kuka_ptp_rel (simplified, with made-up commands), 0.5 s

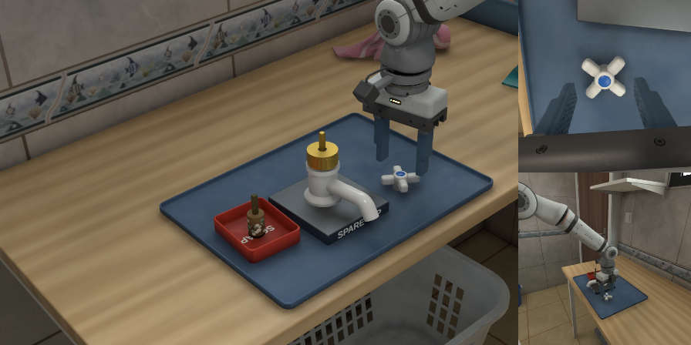R joints 26 29 100 0 51 78, 545 -237 53, 0 0 -100, 97 -25 0, 57. Torso joints 398. Camera 247 750 698, 40 -74 -54, -89 -45 -6

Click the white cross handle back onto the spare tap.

PTP_REL {A1 -0.07, A2 2.52, A3 1.26, A4 0.02, A5 -3.77, A6 0.50}
